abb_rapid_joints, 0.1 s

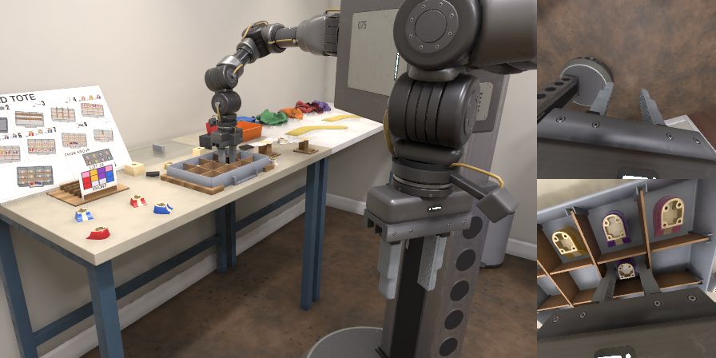R joints 91 75 -122 116 -61 -13 2, 348 -486 23, 0 0 -100, -82 -57 0, 39. L joints 113 73 -119 133 -80 0 58, 349 434 152, 0 0 -100, 100 -1 0, 46. Torso joints 752. Base. Camera 646 765 425, -32 -89 -33, -94 33 1
T_ROB_R: MoveAbsJ [90.6,75.1,-121.8,116.0,-61.3,-13.1,2.4], vmax, fine, tool0;
T_ROB_R: g_MoveTo 39.4;
T_ROB_L: MoveAbsJ [112.8,72.6,-119.1,132.9,-80.3,0.0,58.0], vmax, fine, tool0;
T_ROB_L: g_MoveTo 45.9;
Set_torso [751.9];
Set_base [0.0,0.0,0.0];

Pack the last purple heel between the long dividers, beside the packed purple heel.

T_ROB_R: MoveAbsJ [90.7,75.2,-121.8,116.0,-61.4,-13.1,2.4], vmax, fine, tool0;
T_ROB_R: g_MoveTo 46.5;
Set_base [-0.1,0.0,0.0];
